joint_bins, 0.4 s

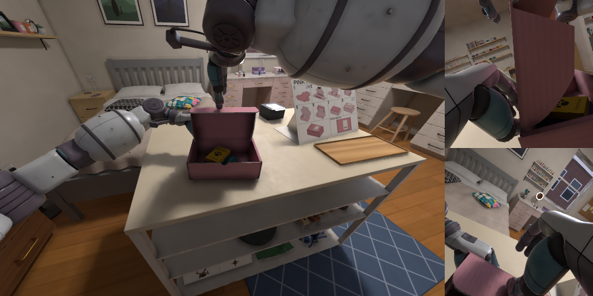R joints 143 30 -79 114 54 -89 77, 762 52 1057, 32 4 -95, 94 9 32, 55, tips 21 21 153, 29 96 154, 6 96 154. L joints 105 45 -59 85 133 -59 -51, 819 87 864, -9 -60 -80, -25 79 -56, 13, tips 21 -41 153, 30 -75 154, 6 -74 154. Torso joints 220. Base. Head 4 34. Camera 285 7 1183, 83 6 -56, 7 -100 0

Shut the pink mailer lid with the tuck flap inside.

124 131 127 147 129 118 142 122 128 127 129 128 128 128 128 128 128 129 128 128 129 128 128 129 28 128 128 128 128 128 128 128 128 128 126 128 128 128 128 128
